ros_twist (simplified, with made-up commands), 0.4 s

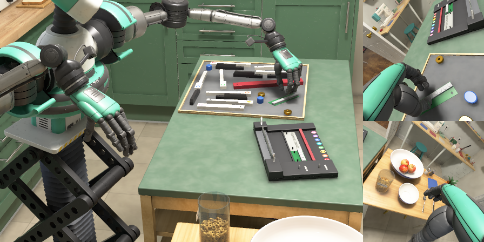R 402 -332 269, 1 0 -100, 100 1 1, 96, tips 15 -12 123, 21 106 124, 4 106 125, -13 107 122, -28 104 102. L 527 540 50, 2 -1 -100, -88 47 -2, 21, tips 14 -29 124, 23 -65 125, 7 -65 125, -10 -40 66, -21 -39 60. Base. Camera 1098 -1283 915, -42 78 -46, 89 45 -4

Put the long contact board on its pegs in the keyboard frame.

right_twist: {linear: {x: 0.000, y: 0.000, z: 0.000}, angular: {x: 0.00, y: 0.00, z: 0.00}}
right_gripper: {position: 0.096}
right_thumb: {thumb_x: 0.000, thumb_y: 0.000, thumb_z: 0.000}
right_index: {index_x: 0.000, index_y: 0.000, index_z: 0.000}
right_middle: {middle_x: 0.000, middle_y: 0.000, middle_z: 0.000}
right_ring: {ring_x: 0.000, ring_y: 0.000, ring_z: 0.000}
right_little: {little_x: 0.000, little_y: 0.000, little_z: 0.000}
left_twist: {linear: {x: -0.001, y: 0.003, z: -0.038}, angular: {x: 0.00, y: -0.01, z: 0.00}}
left_gripper: {position: 0.021}
left_thumb: {thumb_x: 0.000, thumb_y: 0.000, thumb_z: 0.000}
left_index: {index_x: 0.000, index_y: 0.000, index_z: 0.000}
left_middle: {middle_x: 0.000, middle_y: 0.000, middle_z: 0.000}
left_ring: {ring_x: 0.000, ring_y: 0.000, ring_z: 0.000}
left_little: {little_x: 0.000, little_y: 0.000, little_z: 0.000}
cmd_vel: {linear: {x: 0.000, y: 0.000}, angular: {z: 0.000}}
